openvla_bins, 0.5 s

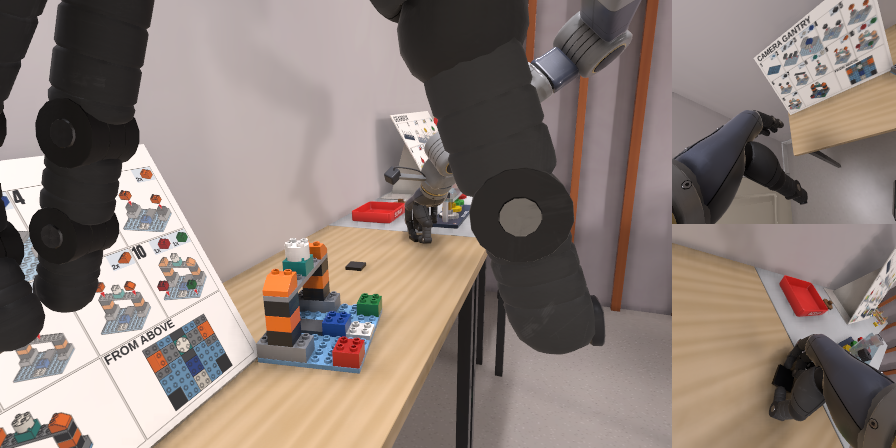R 185 39 987, 6 96 26, -20 -24 95, 19, tips 16 20 106, 18 65 107, 6 43 74, -10 40 66, -21 39 60. L -16 13 97, 6 96 26, 98 0 -21, 96, tips 15 12 123, 21 -106 124, 4 -106 125, -13 -107 122, -28 -104 102. Base. Camera 296, -5 -96 -26

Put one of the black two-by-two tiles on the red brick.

128 127 127 128 128 128 4 129 134 127 128 125 126 128 128 126 128 128 126 129 128 125 128 128 128 128 128 128 255 128 128 128 128 128 128 128 128 128 128 128 128 128 128 128 128 128 128
